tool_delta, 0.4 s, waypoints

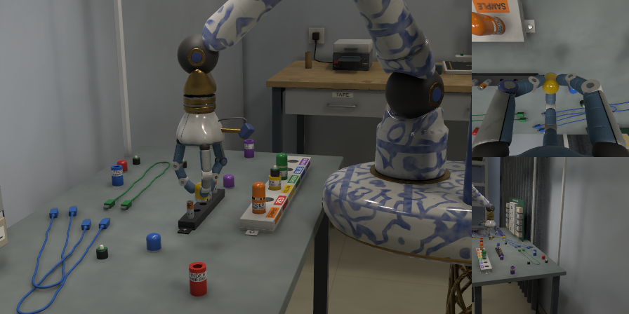R -73 380 1120, -1 100 1, -72 0 -70, 22, tips 0 -18 146, 17 9 146, -16 10 146. Base. Camera 489, -1 28 96, 100 2 0

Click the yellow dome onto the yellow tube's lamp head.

R471358478501500500485t500511495i485492492m514492493 B500500500
